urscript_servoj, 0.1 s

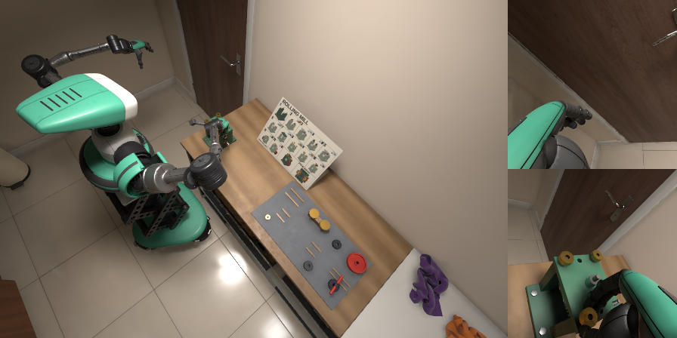R joints 142 44 -143 124 88 -28 36, 435 -97 155, -2 0 -100, 77 64 -1, 18, tips 14 30 124, 23 63 125, 7 63 125, -10 43 56, -22 42 51. L joints 77 116 -62 131 65 -63 55, 384 486 257, 18 11 -98, -85 -48 -21, 96, tips 15 12 123, 21 -106 124, 4 -106 125, -13 -107 122, -28 -104 102. Torso joints 308. Base. Camera 41 -734 1187, 35 31 -88, 76 -64 7
servoj([2.4776, 0.7723, -2.4971, 2.1721, 1.5423, -0.4911, 0.6335]) # right
rq_move(207) # right
set_thumb([0.014, 0.030, 0.124]) # right
set_index([0.023, 0.063, 0.125]) # right
set_middle([0.007, 0.063, 0.125]) # right
set_ring([-0.010, 0.043, 0.056]) # right
set_little([-0.022, 0.042, 0.051]) # right
servoj([1.3406, 2.0239, -1.0866, 2.2821, 1.1385, -1.0927, 0.9551]) # left
rq_move(0) # left
set_thumb([0.015, 0.012, 0.123]) # left
set_index([0.021, -0.106, 0.124]) # left
set_middle([0.004, -0.106, 0.125]) # left
set_ring([-0.013, -0.107, 0.122]) # left
set_little([-0.028, -0.104, 0.102]) # left
set_torso([0.308])
set_base([0.000, 0.000, 0.0000])

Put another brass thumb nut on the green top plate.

servoj([2.4130, 0.7825, -2.3912, 2.2404, 1.2327, -0.7180, 1.1800]) # right
rq_move(247) # right
set_thumb([0.017, 0.042, 0.121]) # right
set_index([0.022, 0.057, 0.123]) # right
set_middle([0.007, 0.056, 0.123]) # right
set_ring([-0.010, 0.043, 0.055]) # right
set_little([-0.021, 0.041, 0.052]) # right
servoj([1.3417, 2.0256, -1.0860, 2.2834, 1.1395, -1.0927, 0.9549]) # left
set_base([0.000, 0.000, -0.0001])
